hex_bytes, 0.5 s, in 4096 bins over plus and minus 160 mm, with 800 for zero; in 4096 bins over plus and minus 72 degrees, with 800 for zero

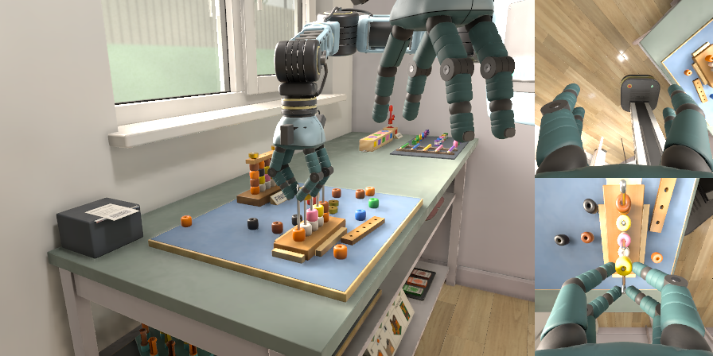R 50 211 690, 0 100 0, 85 0 -53, 18, tips 19 -17 131, 19 17 131, -19 11 129, -19 -10 128. L 154 48 386, 0 100 0, -23 0 97, 112, tips 19 66 131, 19 -66 131, -19 -66 131, -19 66 131. Base. Camera 337, -1 26 97, 100 4 0

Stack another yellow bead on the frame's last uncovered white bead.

8098009E8800800800CCE80079D81E80088E81F8008288058007D5802800800800800800800000800800800800800800800800800800800800800800800
